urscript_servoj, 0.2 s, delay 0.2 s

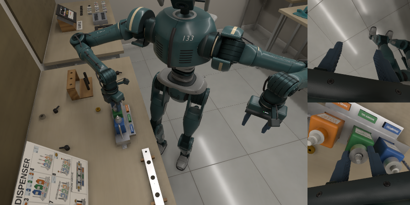R joints 68 57 -85 126 73 -87 -103, 347 -205 959, 0 0 -100, 14 99 0, 32. L joints 122 105 -104 132 -84 108 -150, 258 410 1109, 0 -1 -100, 0 -100 1, 60. Torso joints 484. Base. Camera 784 287 1687, -57 -34 -74, -50 87 -2
servoj([1.1906, 0.9910, -1.4790, 2.2024, 1.2706, -1.5139, -1.7937]) # right
rq_move(180) # right
servoj([2.1363, 1.8304, -1.8201, 2.3106, -1.4619, 1.8844, -2.6223]) # left
rq_move(117) # left
set_torso([0.484])
set_base([0.000, 0.000, 0.0000])

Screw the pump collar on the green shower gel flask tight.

servoj([1.1429, 0.9893, -1.4303, 2.2007, 1.2560, -1.5322, -1.0667]) # right
rq_move(185) # right
servoj([2.1342, 1.8326, -1.8233, 2.3121, -1.4660, 1.8805, -2.6235]) # left
set_torso([0.485])
